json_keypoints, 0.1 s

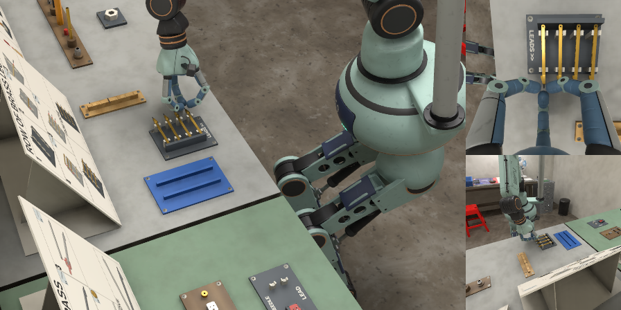R 441 61 822, -10 35 -93, 96 -23 -19, 7, tips 0 -13 133, 11 7 133, -8 4 131. Camera 615 1378 2005, -15 -69 -71, -98 18 4
{"arm": {"points": [453.4, 18.6, 933.9, 428.2, 64.0, 824.8, 454.4, 57.9, 819.7], "thumb": [0.0, -13.0, 132.9], "index": [11.5, 6.5, 132.6], "middle": [-7.7, 4.5, 131.3]}}

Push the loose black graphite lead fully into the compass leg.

{"arm": {"points": [455.3, 19.1, 940.9, 429.2, 63.7, 831.6, 457.8, 56.9, 826.1], "thumb": [0.0, -12.7, 133.0], "index": [11.8, 6.5, 132.8], "middle": [-10.1, 6.3, 132.1]}}
